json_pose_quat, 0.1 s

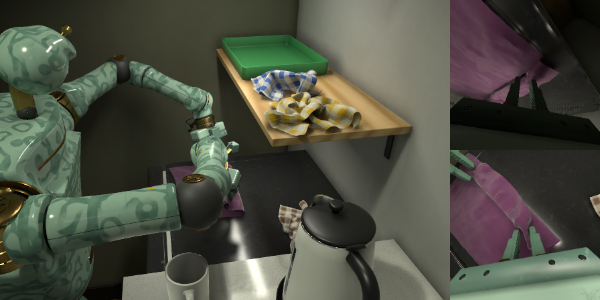R 530 103 39, 27 37 -89, 82 -58 1, 20. L 544 294 38, 22 -35 -91, 87 50 1, 20. Base. Camera 348 -768 679, 18 86 -48, 98 -21 -1
{"right": {"position": [0.530, 0.103, 0.039], "rotation": [0.106, -0.863, -0.446, -0.212], "gripper": 0.020}, "left": {"position": [0.544, 0.294, 0.038], "rotation": [0.185, 0.490, 0.846, -0.099], "gripper": 0.020}, "base": [0.000, 0.000, 0.000]}

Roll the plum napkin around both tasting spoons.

{"right": {"position": [0.527, 0.103, 0.039], "rotation": [0.106, -0.863, -0.447, -0.212]}, "left": {"position": [0.541, 0.294, 0.038]}}
